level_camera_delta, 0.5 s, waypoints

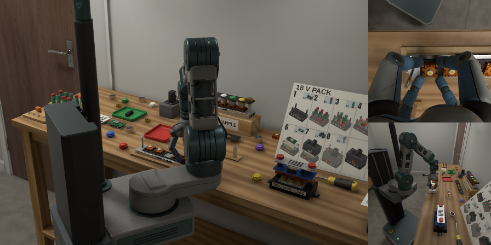R 14 829 1588, 0 100 0, -18 0 98, 42, tips 0 -30 157, 31 0 157, 0 31 157, -30 0 157. Base. Camera 875, 0 40 92, 100 0 0

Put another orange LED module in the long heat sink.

R500501500500500500507t500497500i503500500m500504500r497500500 B500500500
